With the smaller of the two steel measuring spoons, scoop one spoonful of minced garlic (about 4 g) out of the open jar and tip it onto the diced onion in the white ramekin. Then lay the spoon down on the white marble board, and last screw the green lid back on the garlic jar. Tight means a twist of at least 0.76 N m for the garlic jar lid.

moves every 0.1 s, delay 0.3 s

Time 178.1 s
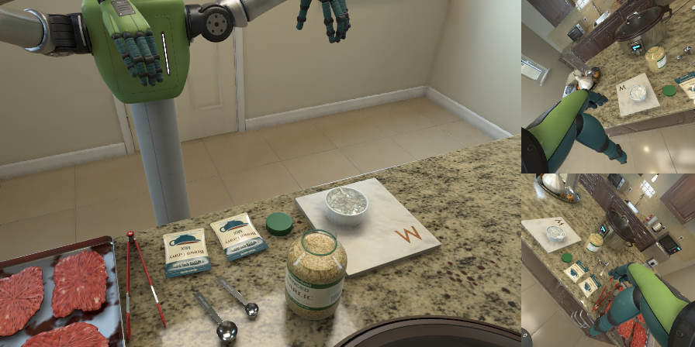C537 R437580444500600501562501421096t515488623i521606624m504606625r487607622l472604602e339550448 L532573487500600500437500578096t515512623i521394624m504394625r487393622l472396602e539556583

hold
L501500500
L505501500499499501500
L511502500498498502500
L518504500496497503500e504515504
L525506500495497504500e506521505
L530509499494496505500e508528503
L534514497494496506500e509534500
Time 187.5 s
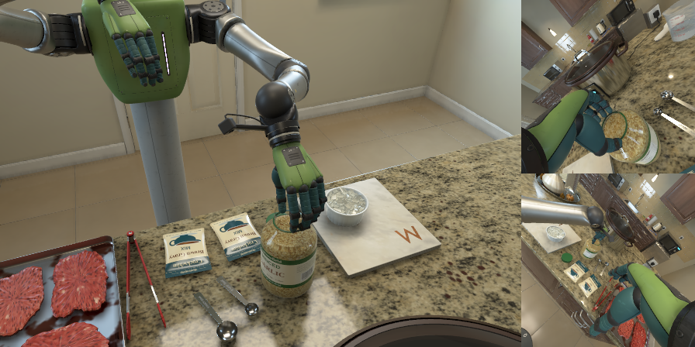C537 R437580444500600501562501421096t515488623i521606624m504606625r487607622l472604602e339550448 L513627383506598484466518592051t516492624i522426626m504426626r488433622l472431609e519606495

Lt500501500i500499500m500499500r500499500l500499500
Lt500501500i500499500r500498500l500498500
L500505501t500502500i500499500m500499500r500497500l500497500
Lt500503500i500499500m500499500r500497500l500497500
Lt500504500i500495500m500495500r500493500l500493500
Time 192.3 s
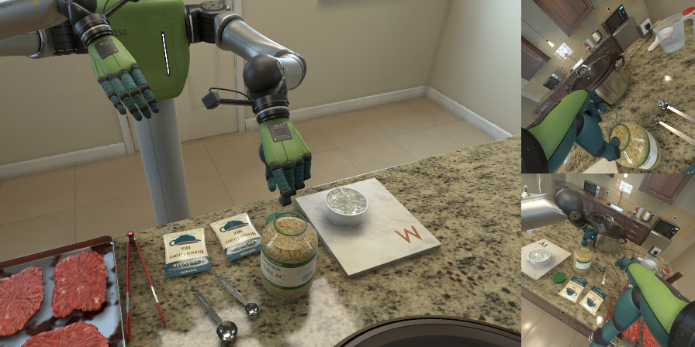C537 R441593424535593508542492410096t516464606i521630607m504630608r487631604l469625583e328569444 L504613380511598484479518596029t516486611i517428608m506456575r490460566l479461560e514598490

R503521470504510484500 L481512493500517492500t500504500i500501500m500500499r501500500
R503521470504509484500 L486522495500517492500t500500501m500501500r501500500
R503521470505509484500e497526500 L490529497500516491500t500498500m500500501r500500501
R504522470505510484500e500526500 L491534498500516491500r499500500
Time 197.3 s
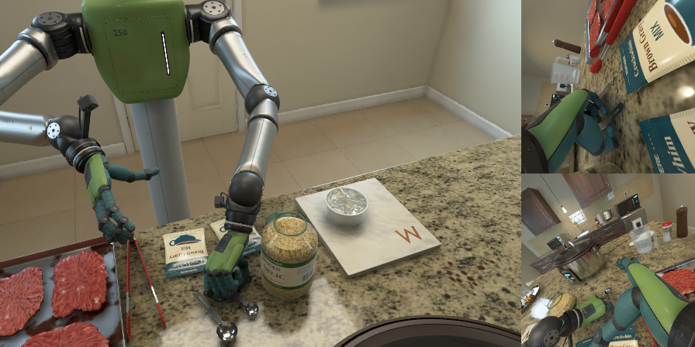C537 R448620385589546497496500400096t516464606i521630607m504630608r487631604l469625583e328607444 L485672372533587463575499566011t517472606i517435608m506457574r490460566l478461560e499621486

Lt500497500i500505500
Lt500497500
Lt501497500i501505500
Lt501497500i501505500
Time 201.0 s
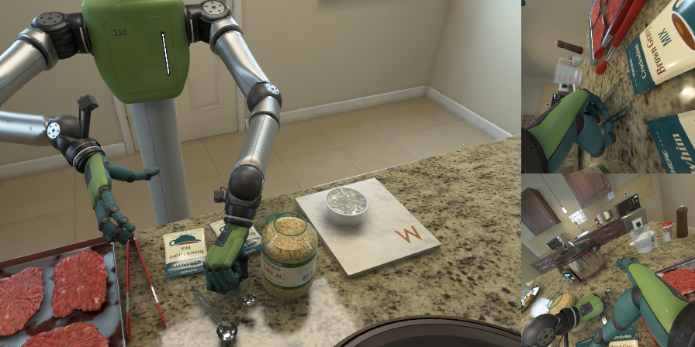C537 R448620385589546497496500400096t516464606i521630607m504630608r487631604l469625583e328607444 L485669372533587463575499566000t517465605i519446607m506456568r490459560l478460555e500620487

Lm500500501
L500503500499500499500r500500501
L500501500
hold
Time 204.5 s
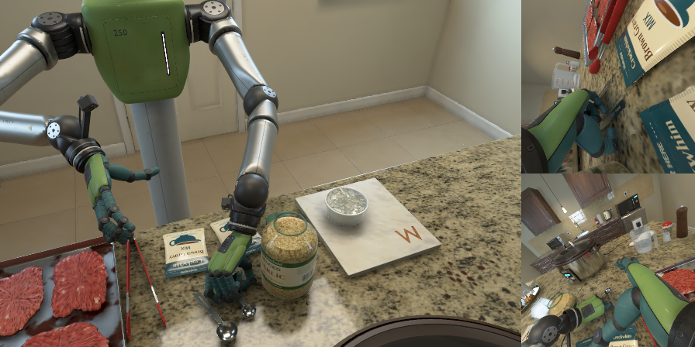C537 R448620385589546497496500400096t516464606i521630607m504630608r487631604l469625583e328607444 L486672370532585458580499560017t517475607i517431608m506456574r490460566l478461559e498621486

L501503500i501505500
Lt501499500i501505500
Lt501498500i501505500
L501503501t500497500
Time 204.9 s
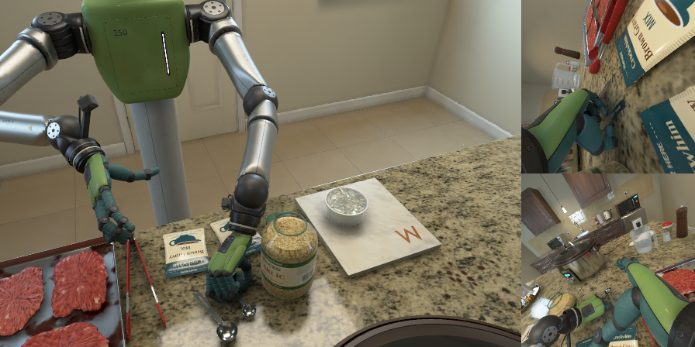C537 R448619385589546497496500400096t516464606i521630607m504630608r487631604l469625583e328607444 L486672370532585458580499560009t517471607i518437608m506456574r490460566l478461559e498621486

Lt500496500i500504501
Lt500496500i500504501
L501504501i500504501
Lt501501500i500501500
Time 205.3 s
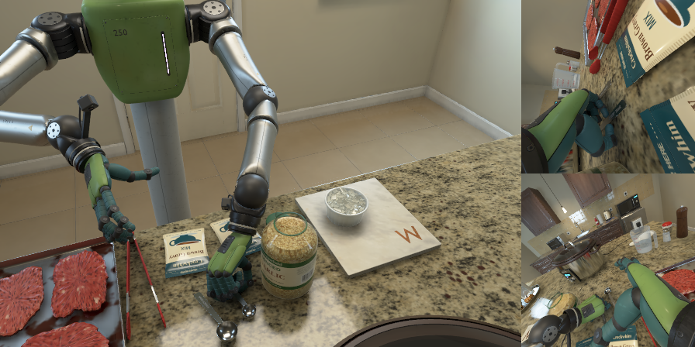C537 R448619385589546497496500400096t516464606i521630607m504630608r487631604l469625583e328607444 L486672370532585458580499560005t517468606i519441607m506456574r490460566l478461559e498621486

L502504501t501499498i501502498m500501499r500500499l501500499
Lt501497498i501503498m500500497r500500497l501500497
hold
Li500503499m500500497r500500497
Li500504499m500500497r500500497l501499498
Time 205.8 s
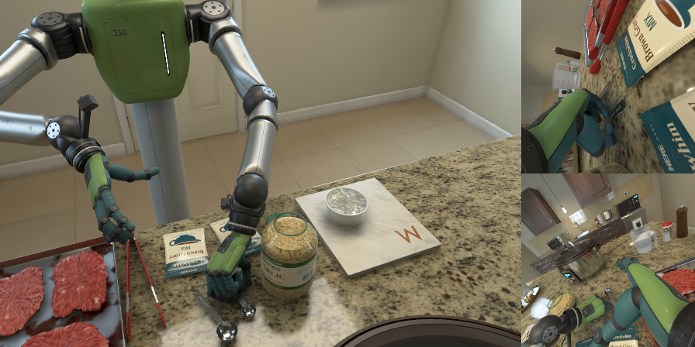C537 R448619385589546497496500400096t516464606i521630607m504630608r487631604l469625583e328607444 L485672370532585458580499560003t517467606i518442608m507456574r490460566l478461559e498621486

Lm500500497l501499498
Lm500500497r500500497l500499498
L500500500t501494498i501507498m500500497r500499498l500499498
L501499500t501488494i502512494
L501498500t502484491i503515491m500499498r500499498l500499498
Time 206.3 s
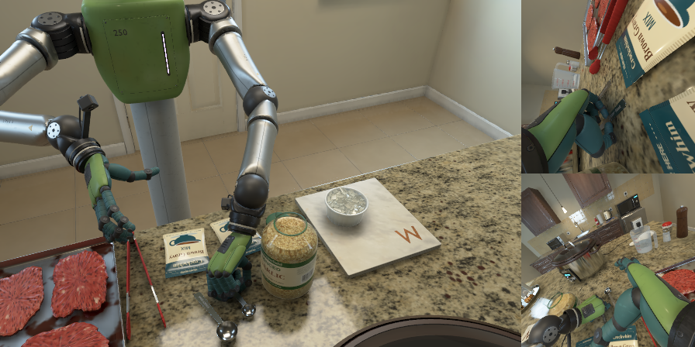C537 R448619385589546497496500400096t516464606i521630607m504630608r487631604l469625583e328607444 L486672370532585458580499560001t517466606i519443607m507456568r490460561l479460555e498621486

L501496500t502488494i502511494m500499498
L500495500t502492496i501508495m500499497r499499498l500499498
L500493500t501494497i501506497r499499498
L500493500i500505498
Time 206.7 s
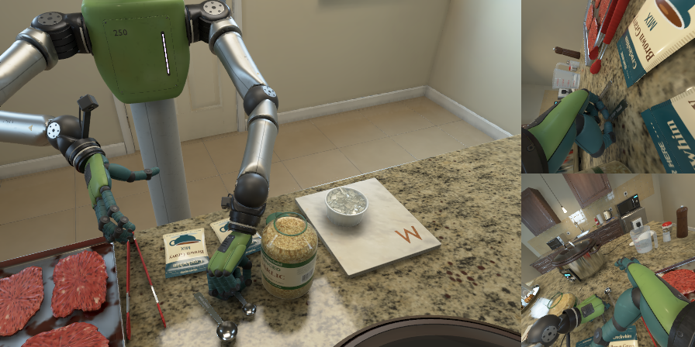C537 R448620385589546497496500400096t516464606i521630607m504630608r487631604l469625583e328607444 L486671370532585459580499560000t517465605i520445607m507455565r490459558l479459552e498620486

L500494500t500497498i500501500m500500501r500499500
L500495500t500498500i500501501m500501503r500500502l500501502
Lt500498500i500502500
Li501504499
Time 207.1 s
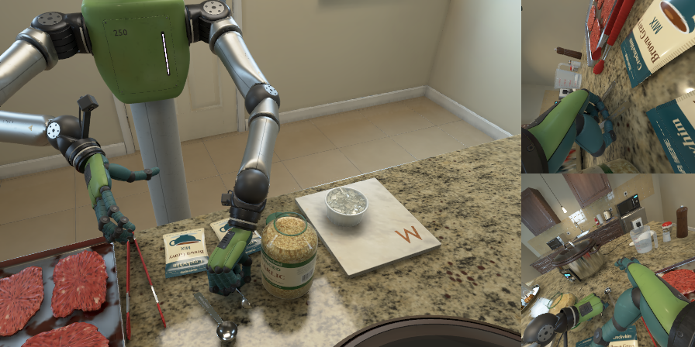C537 R448620385589546497496500400096t516464606i521630607m504630608r487631604l469625583e328607444 L486669370532585458580499560000t518462604i519448606m507455563r490458557l478458551e499620486

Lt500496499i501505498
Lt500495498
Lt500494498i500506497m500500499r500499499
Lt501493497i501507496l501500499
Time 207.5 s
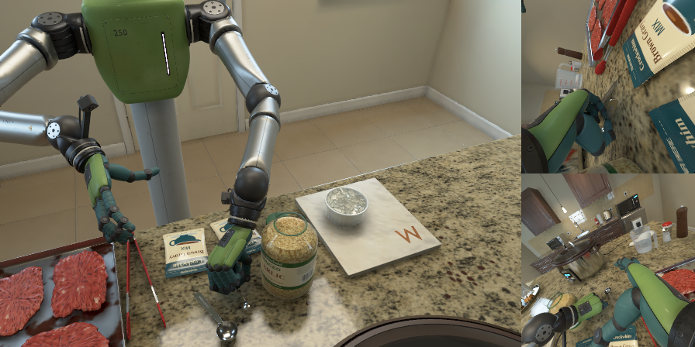C537 R448620385589546497496500400096t516464606i521630607m504630608r487631604l469625583e328607444 L486668370533585458580499560000t518462605i520449607m507456566r490458559l478459553e500619486

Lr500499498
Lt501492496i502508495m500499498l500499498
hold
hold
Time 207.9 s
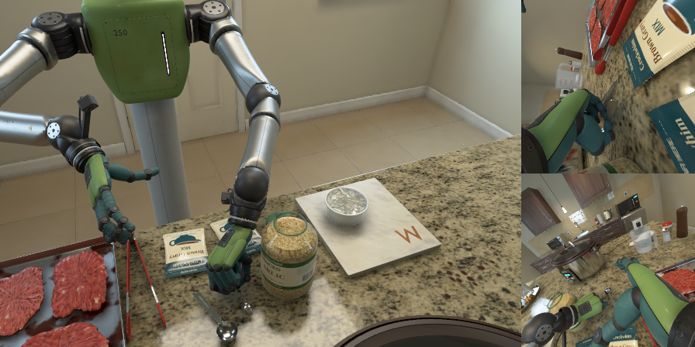C537 R448620385589546497496500400096t516464606i521630607m504630608r487631604l469625583e328607444 L486668370532585458580499560000t518461605i520449607m507456565r490458558l478459553e500619486

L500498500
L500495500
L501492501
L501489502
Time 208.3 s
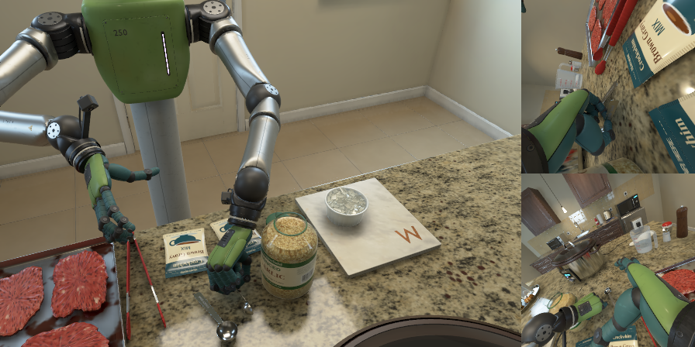C537 R448620385589546497496500400096t516464606i521630607m504630608r487631604l469625583e328607444 L486668370532585458580499560000t517461606i519449607m507455563r490457557l478458551e500619486

L501485503
L501482503500501500500
L502480504500502498500
L503479504500504496500
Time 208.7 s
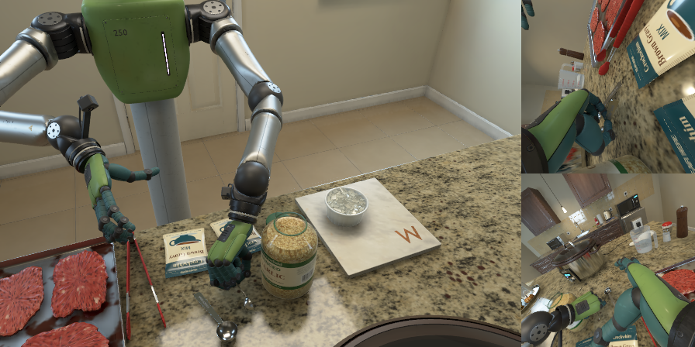C537 R448620385589546497496500400096t516464606i521630607m504630608r487631604l469625583e328607444 L486663371533585458580499560000t517461606i519449607m507455563r490457557l478458551e502618487

L502479503501507493500
L502480502501509490500
L503482503501511487500
L504482502501512486500
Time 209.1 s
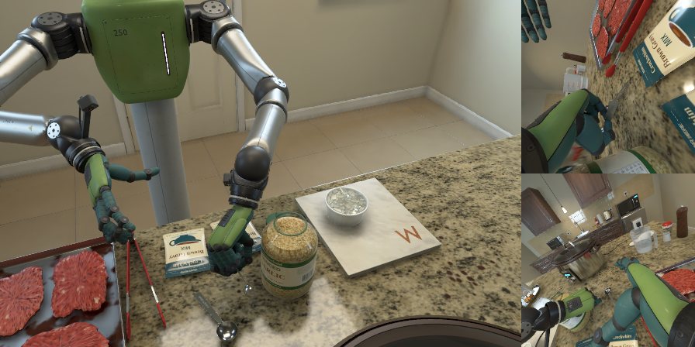C537 R448620385589546497496500400096t516464606i521630607m504630608r487631604l469625583e328607444 L487655373534583457582495556000t517461606i519449607m507455563r490457557l478458551e505616488

L504483502501513486500
L504483501501513486500
L505483501501512486500
L505482501502512486500
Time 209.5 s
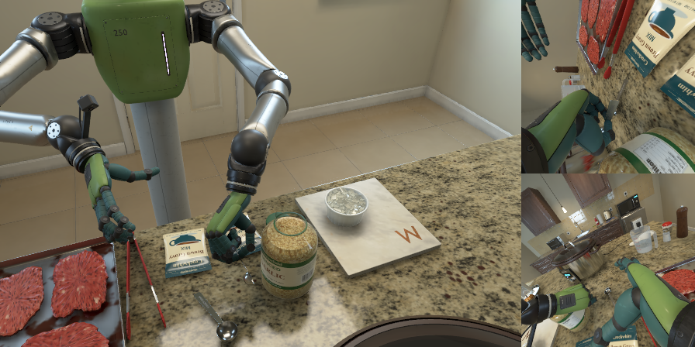C537 R448620385589546497496500400096t516464606i521630607m504630608r487631604l469625583e328607444 L489647373542577452588478542000t517461606i519449608m507455563r490457557l478458551e506610487

L504481501502513485500t502492497i502509494r500499499
L504481501501513486500
L505481500501513486500e501483498
L506481500501512486500
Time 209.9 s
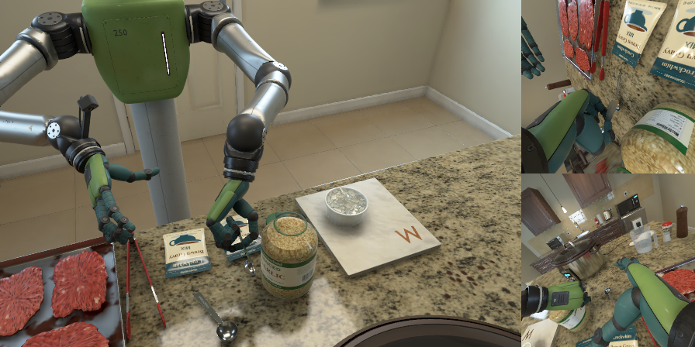C537 R448620385589546497496500400096t516464606i521630607m504630608r487631604l469625583e328607444 L492638374549567444587455522000t517461606i519449608m507455563r490457556l478458551e506602484

L505480499501512486500
L505480499501513486500
L506480500501513486500
L506481502501512486500
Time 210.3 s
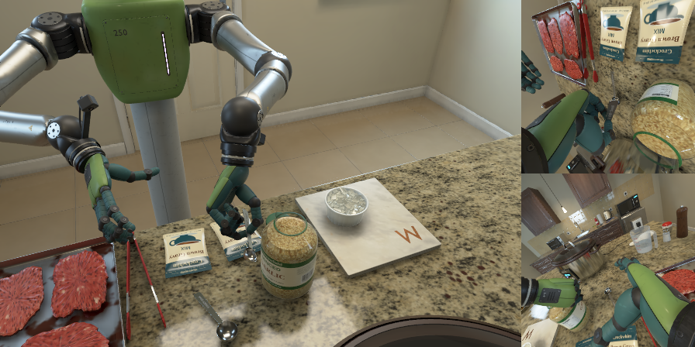C537 R448620385589546497496500400096t516464606i521630607m504630608r487631604l469625583e328607444 L494630373550559436579440507000t518461606i519449608m507455563r490457556l478458551e506597484

L509482508501512486500
L512485515501511487500
L517487524501510488500
L519490531501510489500
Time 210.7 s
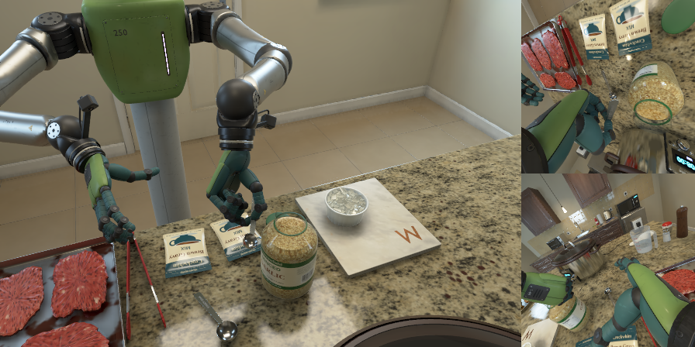C537 R448620385589546497496500400096t516464606i521630607m504630608r487631604l469625583e328607444 L497620374548548427562422490000t518461606i519449608m507455563r490457556l478458551e507591484

L522492536501510489500t501492496i502509493
L523494539501509489500t501490494i502511491e536496533
L523494540501509489500t502488493i503512490e535495536
R502501500 L522493540501509490500t502486492i503514489
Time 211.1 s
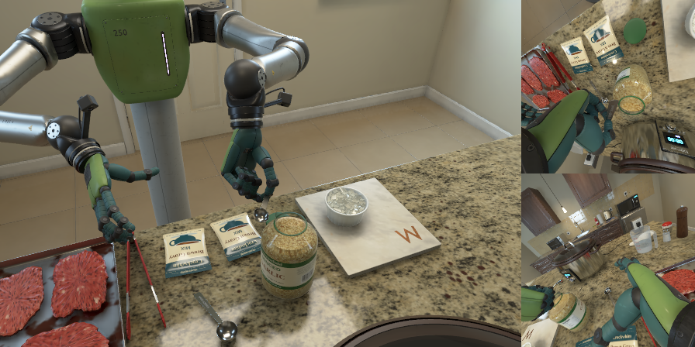C537 R448620385589546497496500400096t516464606i521630607m504630608r487631604l469625583e328607444 L505615387544541420545413481000t518461606i519449607m507455563r490457556l478458551e521590494

R512506499 L522493539501509490500t502485491i503515488
R524513499 L522493539501509490500t503483489i504517486
R535519499 L523493539501510489500
R541522498e539515496 L522493539501510489500t503483490
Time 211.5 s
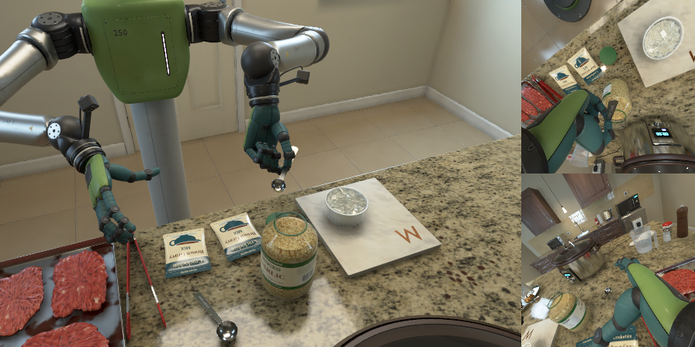C537 R450621385589546497496500400096t516464606i521630607m504630608r487631604l469625583e330608443 L514612404539535415528407474000t518460606i519449607m507455563r490457556l478458551e534588510

R545524498e544514498 L522493539501509489500t502485491i503515488
R547526498e547515500 L522493539501509490500t502487492i503513489m500500499
R545525498e547514503 L520493537501509490500t501491496i502510493r500500499l500500499
R543524499e545512506 L518493534501508490500t501494497i502508494
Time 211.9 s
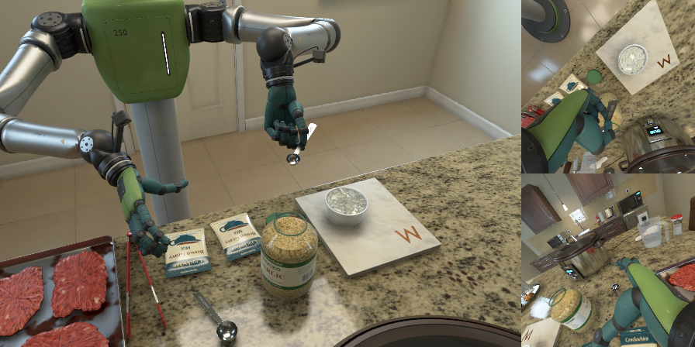C537 R467630384589546497497500400096t516464606i521630607m504630608r487631604l469625583e346614442 L523609421531531410508405470000t518460606i520450607m507455563r490457556l478458551e543587528

R537520499 L516494529501507492500
R529515499 L513495523500506494500l501500500
R516509499 L507497513500503496500i502508494
Lr500500501
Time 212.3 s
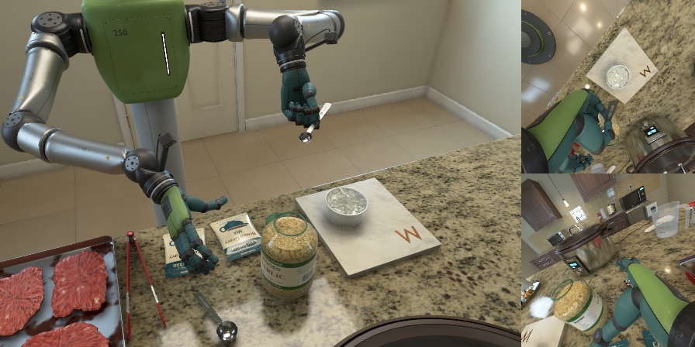C537 R485640384589546497497500400096t516464606i521630607m504630608r487631604l469625583e365619444 L530606436524528407491405469000t518461606i519450607m507455562r490457555l478458550e548587546

hold
hold
R507502500
R514504499
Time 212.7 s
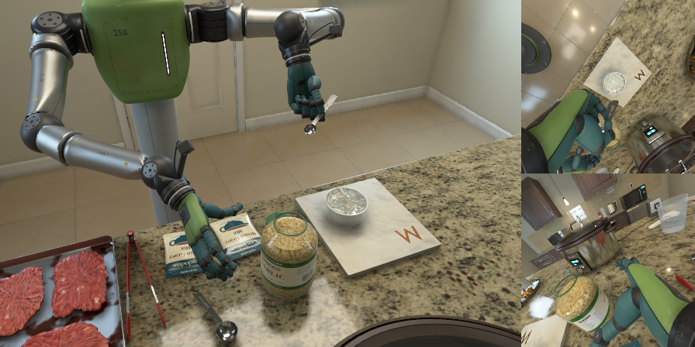C537 R489642384589546497497500400096t516464606i521630607m504630608r487631604l469625583e370620445 L532605440522528406486406469000t518461606i519450607m507455562r490457556l478458550e548587550

R521506500
R524507499
R526508499e532493508
R527508499e534488508
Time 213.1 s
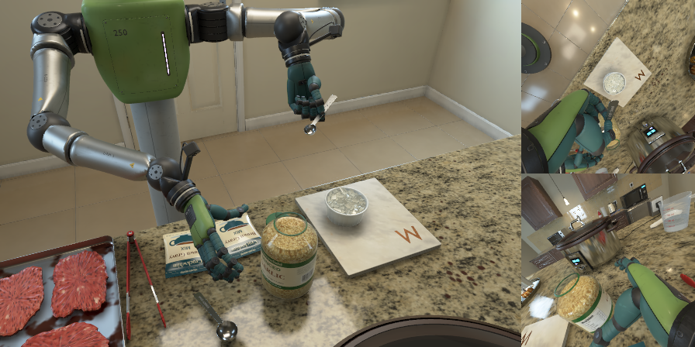C537 R495644383589546497497500400096t516464606i521630607m504630608r487631604l469625583e377620447 L532605440522528407487406469000t518461606i519450607m507455562r490457556l478458550e548587550

R527508499e536489512
R525508499e538491516
R521507500e535492517
R516504500
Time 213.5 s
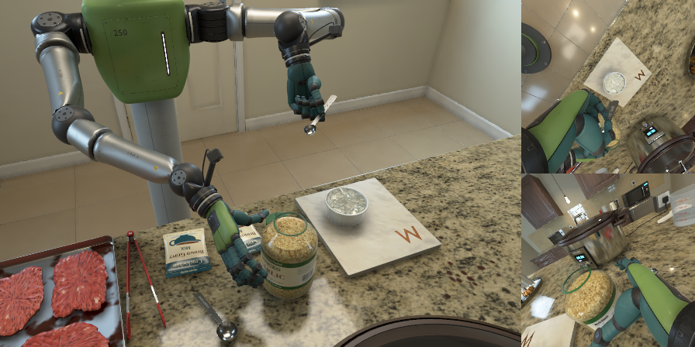C537 R505647383589545497497500400096t516464606i521630607m504630608r487631604l469625583e387617450 L532605440523528407487406469000t518461606i519450607m507455562r490457556l478458550e548587550

R509502500
hold
R500501499
hold
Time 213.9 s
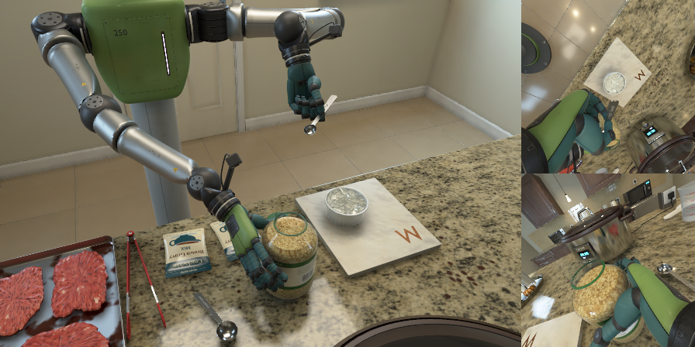C537 R513649383589545497497500400096t515463606i521630607m504630608r487631604l469625583e404613458 L532605440522528407487406469000t518461606i519449607m507455562r490457556l478458550e548587550

hold
R500500500500500499500i500497503m500497503r500497503l501498503 L500500500
Ri500495505m500495505r500495505l502496505
Ri500494504
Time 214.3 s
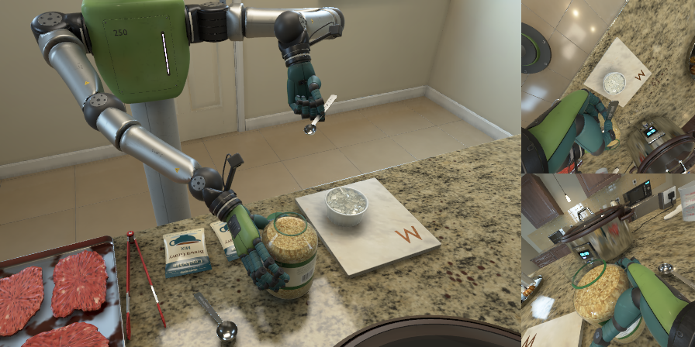C537 R513649383589545497496500400096t515463606i521630607m504630608r487631604l469625583e404613458 L532605440522528407487406469000t518461606i519449607m507455562r490457556l478458550e548587550

Ri500493505m500495504r500495504l501496504
Ri500494504m500495504r500494504l501496504
Rm500495504r500494504
Ri500496503m500495504r500495504l501498502
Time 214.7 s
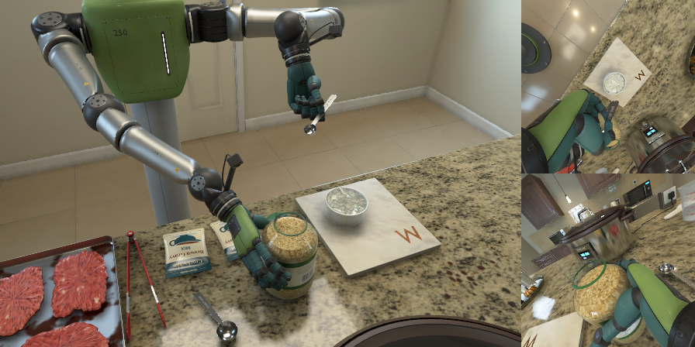C537 R513649383589545497496500400096t515463606i521623612m504625613r487626609l471621589e404613458 L532605440522528407487406469000t518462606i519449607m507455562r490457556l478458550e548587550

Ri500496503m500495504r500496503l500497503
Ri500498501m500495503r500496503
Ri500502498m500495503r500495503l500497503
Ri500503498m500495503r500495503l500496503
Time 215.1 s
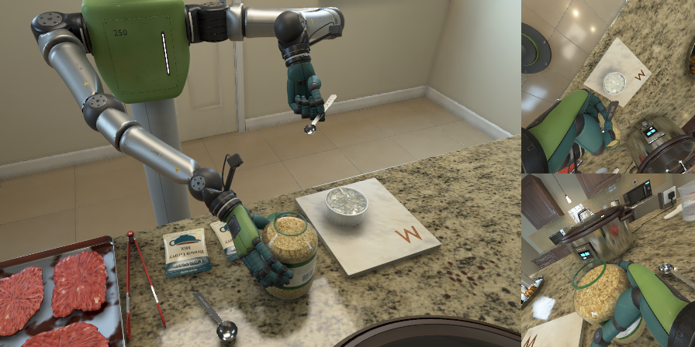C537 R513649383589545497496500400096t515463606i521618617m504619618r488619614l472617592e404613458 L532605440522528407487406469000t518462606i519449607m507455562r490457556l478458550e548587550

Rm500495503r500495503l500496503
Ri500502499m500495503r500496503l500496504
Rm500495503r500496503l500494505
Rm500495503r500496503
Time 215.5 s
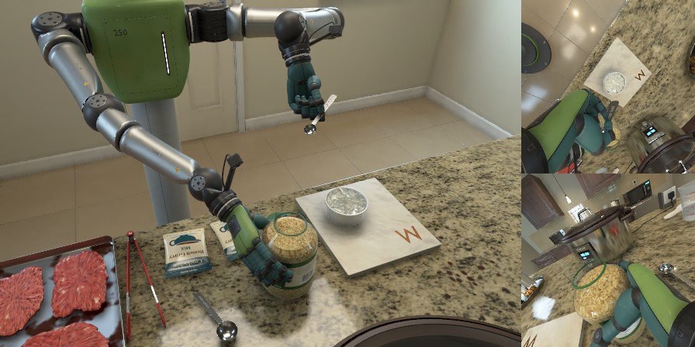C537 R513649383589545497496500400096t515463606i521620615m504613622r488613618l472612596e404613458 L532605440522528407487406469000t518462606i519449607m507455562r490457556l478458550e548587550

Rm500495502r500494502
Rm500494501r500494501l501494503
Rt500505504i500497502m500498500r500501499l501500500
Rt500515510i500491504m500495500r500503499l500502499
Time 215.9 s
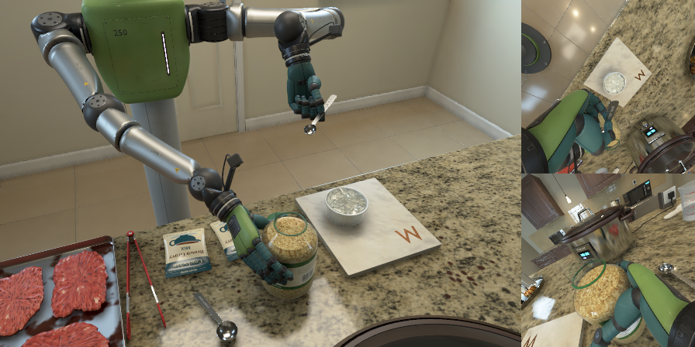C537 R513649383589545497496500400096t515463606i521621614m504608625r488609621l471607601e404613458 L532605440522528407487406469000t518462606i519449607m507455562r490457556l478458550e548587550

Rt501524515i500485506m500491501
Rt502524511i500486505m500489501r500496501
Rt501518507i500484506m500480500l500498501
R501500501t502519506i499487505m500478500l500494503
Rt503517505i499487505m499477500r500494502l500494504
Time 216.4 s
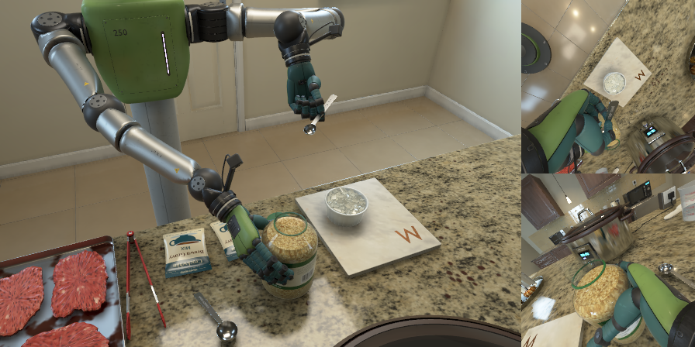C537 R513649383589544496496500400096t515475616i521613618m504606625r488609620l472607601e404613458 L532605440522528407487406469000t518462606i519449607m507455562r490457556l478458550e548587550

Rt501519504i499486505m499476499r500494501l500495503
R501499503501500501500i499484504r500496501
R502493505499499503500m500476499
R504486508497499505500t500518503i500483504r500496501
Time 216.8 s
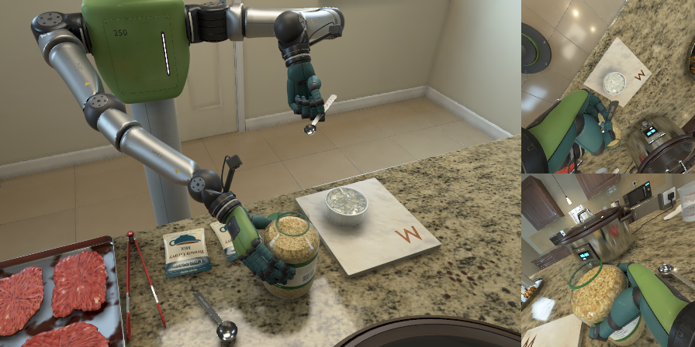C537 R513649382590544496496499400096t516486621i521606622m504603625r488604622l472601604e404613459 L532605440522528407487406469000t518462606i519449607m507455562r490457556l478458550e548587550

R504478511494498507500
R502472512492497507500
R501473514491496507500
R499475516491496508500
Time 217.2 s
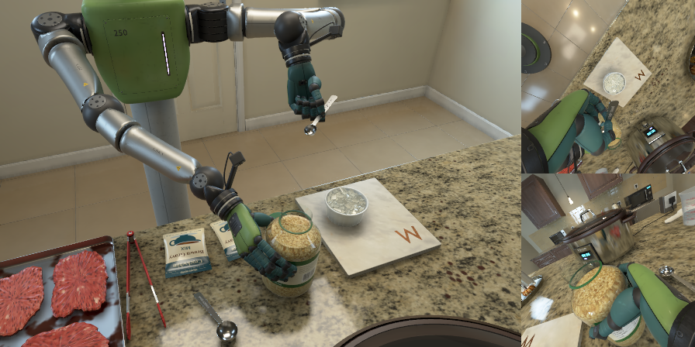C537 R514647384587548495497495400096t514486622i520606622m502603625r487603622l472599605e402613456 L532606440522528407487406469000t518462606i519449607m507455562r490457556l478458550e548587550

R497481517491495509500t502528503i500481505m502479499l500498501e485487488
R496487518492493509500t501529503l500497501e486487489
R496493518492493509500e487489491
R495493518492493509500t500535503i501473507m503473499r501495501l500494502e488488492
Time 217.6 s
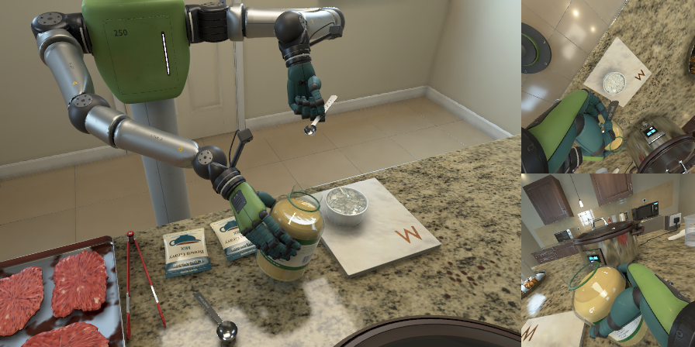C537 R514638390582557492504481402096t515487622i520607622m502603625r487604622l472599605e395609451 L532606439522528407487406469000t518462606i519449607m507455562r490457556l478458550e548587550

R495493519493493509500e490487492
R495494519493493510500e492487494
R496494519493493510500e494486495 L498500499501500500500
R495496518493494510500e494490496 L497500497502501499500
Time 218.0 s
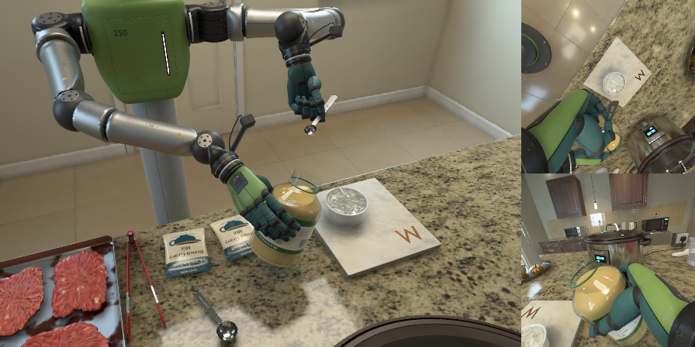C537 R513637397575566493515472405096t516487622i519610622m501605625r487605622l472596606e391606448 L532606439522528407487406469000t518462606i519449607m507455562r490457556l478458550e548587550

R495496518493495510500e495495497 L496501494502501498500
R495496517494495509500e497495498 L495502494502500498500
R497496515495495508500 L495502495502500498500
R497496511495496506500 L496501496502500498500
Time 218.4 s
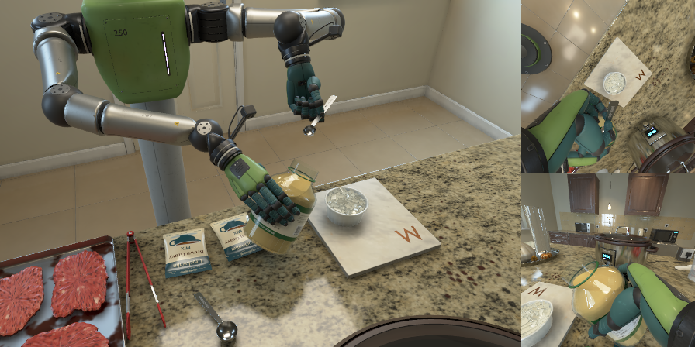C537 R510637406564576492530465411096t517485622i519610622m502604625r487604622l472594607e387602446 L532606438522529407485407467000t518462606i519449607m507455562r490457556l478458550e548586547

R498496507497498504500 L498500498
hold
hold
hold
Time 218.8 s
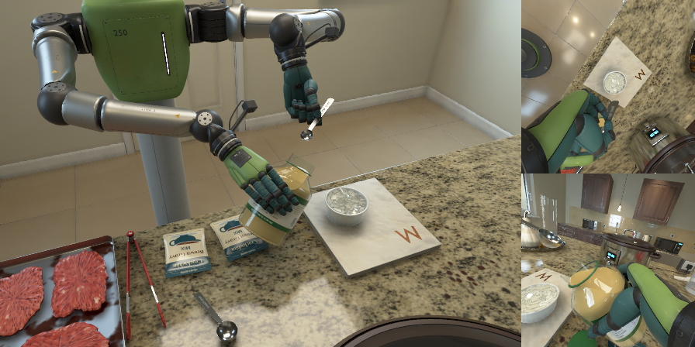C537 R509637411557581490538463415096t517485622i519610622m502603626r487604622l472594607e387600445 L530607436522531408483408465000t518462606i519449607m507455562r490457556l478458550e547586544

hold
hold
hold
hold
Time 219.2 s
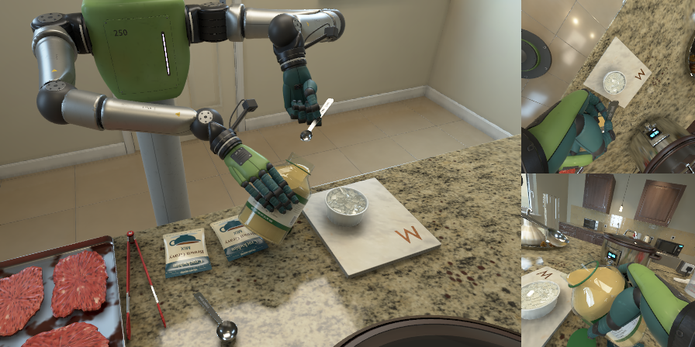C537 R509637412556582490539463416096t518485622i519610622m502603626r487604622l472594607e387600445 L530607436523531408483408464000t518462606i519449607m507455562r490457556l478458550e547586544

hold
hold
L499499501
hold
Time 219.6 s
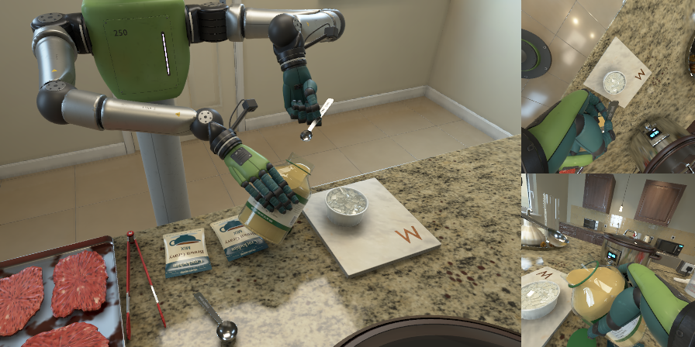C537 R509637412556582490539463416096t518485622i519610622m502603626r487604622l472594607e387600445 L530607436523531408483408464000t518462606i519449607m507455562r490457556l478458550e547586544

hold
hold
hold
hold
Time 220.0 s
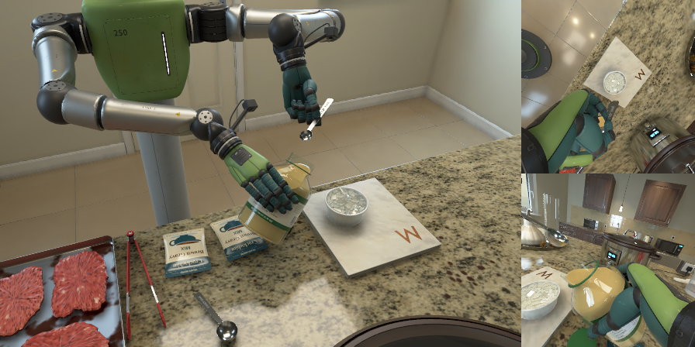C537 R509637412556582490539463416096t518485622i519610622m502603626r487604622l472594607e387600445 L530607436523531408483408464000t518462606i519449607m507455562r490457556l478458550e547586544

hold
hold
hold
hold
